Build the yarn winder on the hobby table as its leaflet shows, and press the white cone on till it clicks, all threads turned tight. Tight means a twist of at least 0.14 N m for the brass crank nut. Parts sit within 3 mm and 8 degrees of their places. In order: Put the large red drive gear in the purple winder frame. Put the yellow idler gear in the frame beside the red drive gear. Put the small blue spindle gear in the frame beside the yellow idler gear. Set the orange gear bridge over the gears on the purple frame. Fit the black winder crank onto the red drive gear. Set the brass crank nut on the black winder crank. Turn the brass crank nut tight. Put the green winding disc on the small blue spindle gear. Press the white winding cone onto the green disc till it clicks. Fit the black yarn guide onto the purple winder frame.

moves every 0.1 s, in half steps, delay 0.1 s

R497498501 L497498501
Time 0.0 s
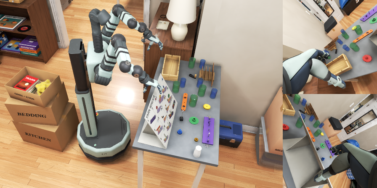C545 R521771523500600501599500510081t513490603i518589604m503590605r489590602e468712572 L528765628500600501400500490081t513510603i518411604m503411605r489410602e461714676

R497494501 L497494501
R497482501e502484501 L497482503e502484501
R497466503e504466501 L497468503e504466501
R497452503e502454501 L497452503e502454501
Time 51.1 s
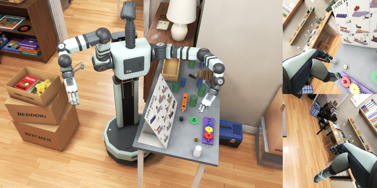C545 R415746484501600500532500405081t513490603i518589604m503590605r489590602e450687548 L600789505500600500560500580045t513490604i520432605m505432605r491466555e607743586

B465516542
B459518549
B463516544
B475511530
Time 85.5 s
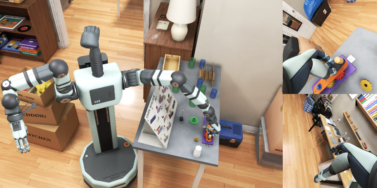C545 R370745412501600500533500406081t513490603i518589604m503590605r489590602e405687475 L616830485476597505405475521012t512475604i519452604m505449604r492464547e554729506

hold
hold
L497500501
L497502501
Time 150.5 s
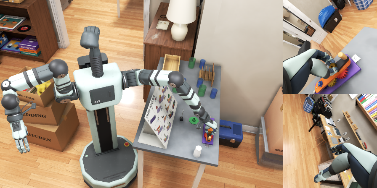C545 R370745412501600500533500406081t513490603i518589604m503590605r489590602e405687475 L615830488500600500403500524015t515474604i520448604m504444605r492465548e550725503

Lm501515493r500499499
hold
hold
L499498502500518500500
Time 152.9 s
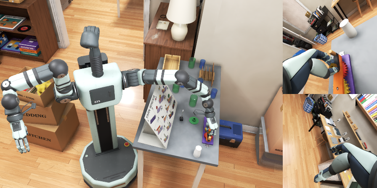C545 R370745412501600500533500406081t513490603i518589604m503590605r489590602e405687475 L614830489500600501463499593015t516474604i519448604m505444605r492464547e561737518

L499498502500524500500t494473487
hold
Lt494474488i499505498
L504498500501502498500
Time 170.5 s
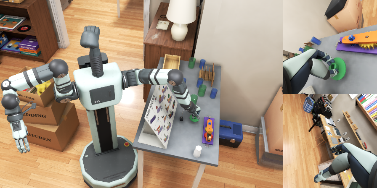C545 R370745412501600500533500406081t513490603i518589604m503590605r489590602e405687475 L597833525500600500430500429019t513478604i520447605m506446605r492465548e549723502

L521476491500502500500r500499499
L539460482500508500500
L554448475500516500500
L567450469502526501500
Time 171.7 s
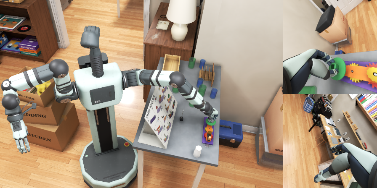C545 R371745412501600500533500406081t513490603i518589604m503590605r489590602e405687475 L622826512499600501415499447018t513477604i520447605m505446605r492464547e551727503

hold
L498508499502504501500
L496516499504506501500
L496512500
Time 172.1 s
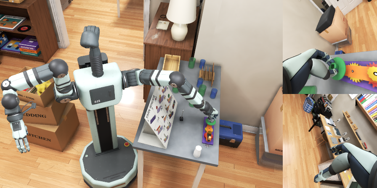C545 R370745412501600500533500406081t513490603i518589604m503590605r489590602e405687475 L622827512498600501414499449018t513477604i520447605m505446605r492464547e551728502

hold
hold
hold
hold
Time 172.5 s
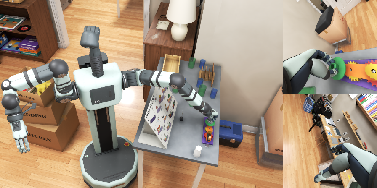C545 R370745412501600500533500406081t513490603i518589604m503590605r489590602e405687475 L621828512498600502414499449018t513477604i520447605m505446605r492464547e551729502

L497500501
hold
L497504501502500501500t500485496i499507498
L497506501
L497510501
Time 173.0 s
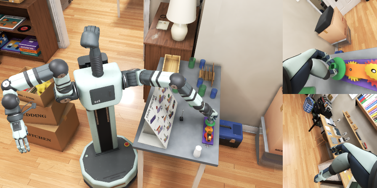C545 R370745412501600500533500406081t513490603i518589604m503590605r489590602e405687475 L621829512498600503414500449018t513477604i520447605m505446605r492464547e552730502

L497510501
L497508501
L497506501
hold
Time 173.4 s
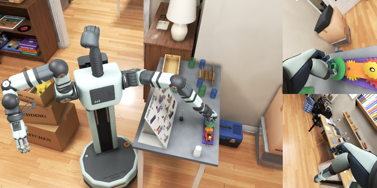C545 R370745412501600500533500406081t513490603i518589604m503590605r489590602e405687475 L621832512498600503414500449018t512477604i520447605m505446605r492464547e552732501

L497500501
Lt501484495m500509496
hold
Lt501487496i499506498m500507497
Lt500496499i500502499m500502499
L497498501t500501500i500499500m499500500
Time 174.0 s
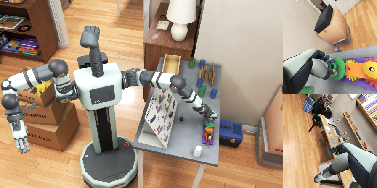C545 R370745412501600500533500406081t513490603i518589604m503590605r489590602e405687475 L621832512498600503414500449018t512477604i520447605m505446605r492464547e552732501

Lm500499500
Lt500501500i500499500m500499500
Li500499500m500499500
L497496501t500503500i500497500m500497500
L497494501t500507500i500493500m500491500r500501502
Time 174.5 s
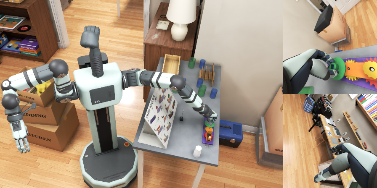C545 R370745412501600500533500406081t513490603i518589604m503590605r489590602e405687475 L621832512498600503414499449022t512480604i520445605m505444605r492464547e552731501

L499488502t500509500i500489500m500489500r500502505
L498478499t500511500i500488501m500488500r500502506
L498466495t500507500m500493500r500501505
L491452479498510499500i500495500r500500504
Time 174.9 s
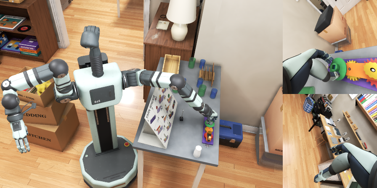C545 R371745412501600500533500406081t513490603i518589604m503590605r489590602e405687475 L621829511498600503414500449044t512489604i520433605m505432605r492466552e551728502

L480442461498520499500
L465446434498530499500
L451458414500538500500
L442472402498544499500
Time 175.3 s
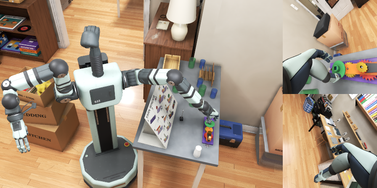C545 R370745412501600500533500406081t513490603i518589604m503590605r489590602e405687475 L616819501498600502407499465049t512492604i520430605m505430605r492466555e543718499

L439482399498544499500
L437490398498542499500
L437494398498542499500
L439498399498544499500
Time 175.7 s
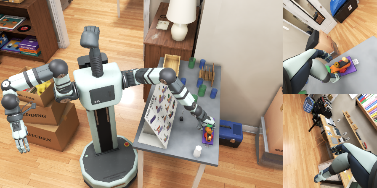C545 R370745412501600500533500406081t513490603i518589604m503590605r489590602e405687475 L604815479500600501400500496049t512492604i520430605m505430605r492466555e534713493

L442500402498542499500
L450504415497532501500e469508469
L460508434497520501500e474514471
L476514461e489516479
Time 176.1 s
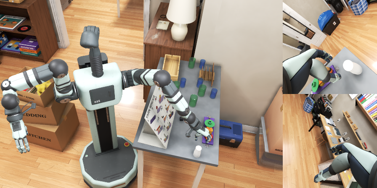C545 R370745412501600500533500406081t513490603i518589604m503590605r489590602e405687475 L592816460500600500402500522049t512492604i520430605m505430605r492466555e527714487

L491516484500504500500
L500512500
hold
L499498502
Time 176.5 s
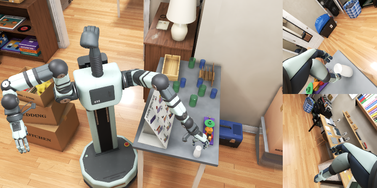C545 R370745412501600500533500406081t513490603i518589604m503590605r489590602e405687475 L591819456500600500403500525049t512492604i520430605m505430605r492466555e527716485

hold
L499500502
L499510504
L498524506
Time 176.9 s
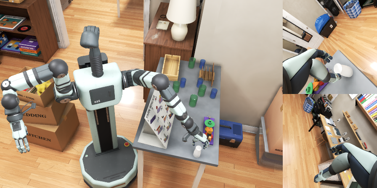C545 R370745412501600500533500406081t513490603i518589604m503590605r489590602e405687475 L590819456500600500403500525049t512492604i520430605m505430605r492466555e528717485

L500538506
L500542506
L498536506
L497526503
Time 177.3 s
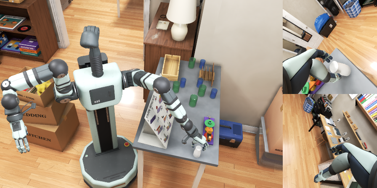C545 R370745412501600500533500406081t513490603i518589604m503590605r489590602e405687475 L590827457500600500403500525049t512492604i520430605m505430605r492466555e530722483

L499512502
hold
L499498502
hold
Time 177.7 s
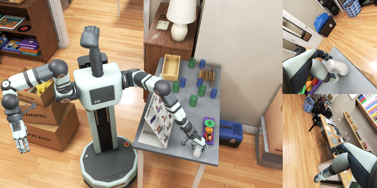C545 R370745412501600500533500406081t513490603i518589604m503590605r489590602e405687475 L590830457500600500403500525049t512492604i520430605m505430605r492466555e530724482

Lt500497500i500502500m500502500
Lt500493500i500505500m500505500
hold
Li500505500m500505500
Lt500496500i500505500m500505500
Lt500496500m500505500
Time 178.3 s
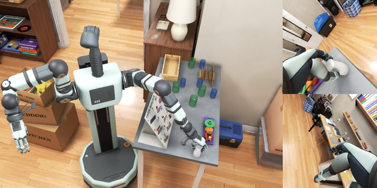C545 R370745412501600500533500406081t513490603i518589604m503590605r489590602e405687475 L590830457500600500403500525037t512485604i520436605m505436605r492466555e530724482

Li500504500m500505500
Lt500501500i500504500m500501500
Li500504500
Lt501495499i500501500m500503499
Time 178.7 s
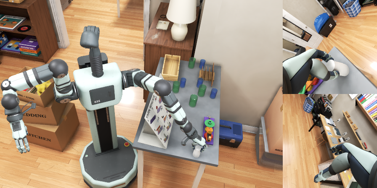C545 R370745412501600500533500406081t513490603i518589604m503590605r489590602e405687475 L590830457500600500403500525033t512485605i520440605m505439606r492466555e530724482

Lt502483497i499504499m500508498r500500498
Lt502482496i499505498
Lt501481496i499508498m500509497r500500498
L497486501t501481495i499509498m500510496r500500498
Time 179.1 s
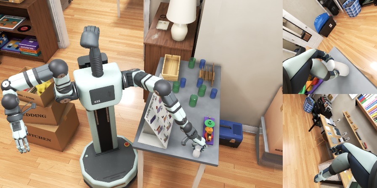C545 R370745412501600500533500406081t513490603i518589604m503590605r489590602e405687475 L590830457500600500403500525030t513482604i520440605m505439605r492466554e530724482

L498470499t501480495i499510498m500511496r500500498
L498448493500504500500m500512496r500500498
L496428488500508500500t501479494i499510498r500500498
L491410484500512500500t501478494r500500498
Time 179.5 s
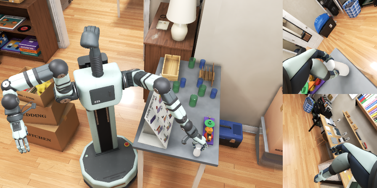C545 R370745412501600500533500406081t513490603i518589604m503590605r489590602e405687475 L590822456500600500404500527029t513482604i520441605m505440605r492466551e528717485

L490402481500512500500r500500498
L491410484500512500500t501477493i498510497r500500498
L494426487500510500500i498511497m500512496r500499498
L495450492500506500500t502476493
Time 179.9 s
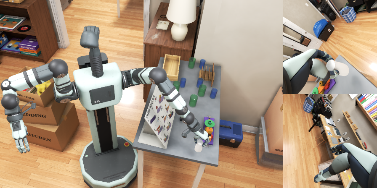C545 R370745412501600500533500406081t513490603i518589604m503590605r489590602e405687475 L588803452500600500406500535029t512482604i520441605m505440605r492466549e522705491

L498470495500504500500m500513496r500499499
L499486497r500499499
L500494500
hold
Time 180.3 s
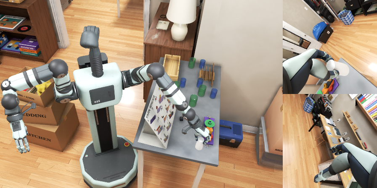C545 R370745412501600500533500406081t513490603i518589604m503590605r489590602e405687475 L588798451500600500407500538029t512482604i520441605m505440605r492464547e521704492

hold
hold
hold
L499500504
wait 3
B497502500
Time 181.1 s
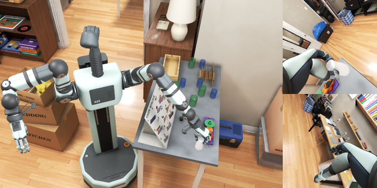C545 R370745412501600500533500406081t513490603i518589604m503590605r489590602e405687475 L588798451500600500407500538029t512482604i520441605m505440605r492464547e521704492

B488508500
B475516500
B463524501
B455530501
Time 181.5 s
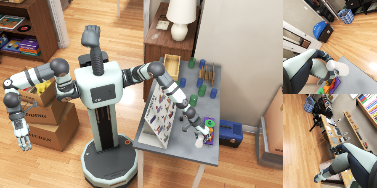C545 R372746421501600501533500406081t513490603i518589604m503590605r489590602e408686486 L590798461500600501407500537029t512482604i520441605m505440605r492464547e523703503

B451533501
B452532501
B457529501
B466523500
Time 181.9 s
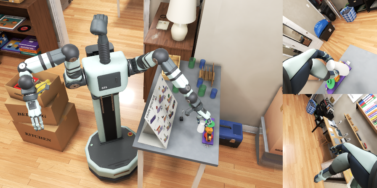C545 R380744447501600500534499406081t513490603i518589604m503590605r489590602e414687509 L597798487500600500407500537029t512482604i520441605m505440605r492464547e530704527

B478515500
B490507500
B494508500
B490517501
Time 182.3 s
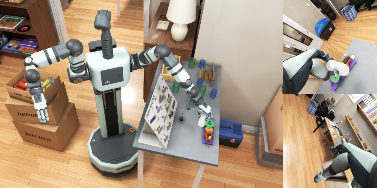C545 R381745453501600500534500406081t513490603i518589604m503590605r489590602e416687516 L599798493500600500407500537029t512482604i520441605m505440605r492464547e532704534

B483531501
B476542501
B471550502
B469553502
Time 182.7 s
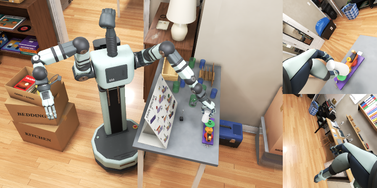C545 R394745468501600500534500406081t513490603i518589604m503590605r489590602e429687532 L612798508500600500407500537029t512482604i520441605m505440605r492464547e545703549

B471552502
B474547501
B479538501
B485526501
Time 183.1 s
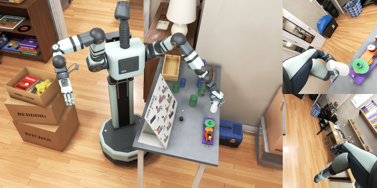C545 R410745485501600500534500406081t513490603i518589604m503590605r489590602e444687548 L628798526500600500407500536029t512482604i520441605m505440605r492464547e559704566

B492513501
hold
hold
hold
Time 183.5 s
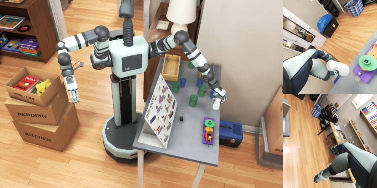C545 R412745487501600500534500406081t513490603i518589604m503590605r489590602e446687551 L629798529500600500407500536029t512482604i520441605m505440605r492464547e562704569

hold
hold
hold
hold
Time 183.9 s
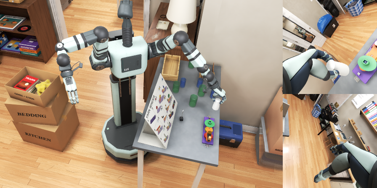C545 R413745488501600500534500406081t513490603i518589604m503590605r489590602e446687551 L630798530500600500407500536029t512482604i520441605m505440605r492464547e562703570

hold
hold
hold
L493506489500506500500
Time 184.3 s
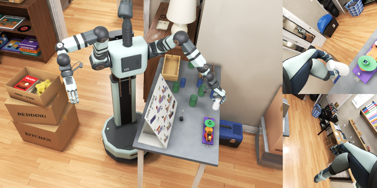C545 R412745487501600500534500406081t513490603i518589604m503590605r489590602e446687551 L629798529500600500407500536029t512482604i520441605m505440605r492464547e562704570

L484514475500514500500
L475524452500530500500
L469534433500542500500
L468544431500546500500
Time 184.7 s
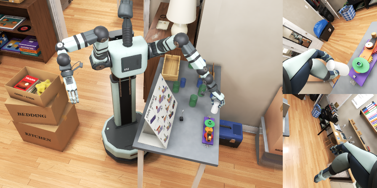C545 R412745488501600500534500406081t513490603i518589604m503590605r489590602e446687551 L625803520500600501416499554029t512482604i520441605m505440605r492464547e563708566

L471546440498542499500
L481538465498526499500t502474491m499513495
L492526488
L496514500t503473491i499512497m499514495
